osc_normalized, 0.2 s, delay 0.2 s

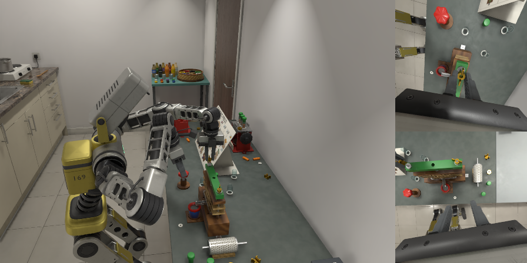R 295 -270 335, 30 0 -96, 0 -100 0, 44. L 483 -85 249, 0 0 -100, 98 -18 0, 17. Base. Camera 54 -1115 911, 30 85 -43, 94 -33 2

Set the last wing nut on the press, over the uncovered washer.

[0.000, 0.000, 0.000, 0.000, 0.000, 0.000, 0.20, 0.000, 0.000, -0.037, 0.000, 0.000, 0.000, 0.77, 0.000, 0.000, 0.000]
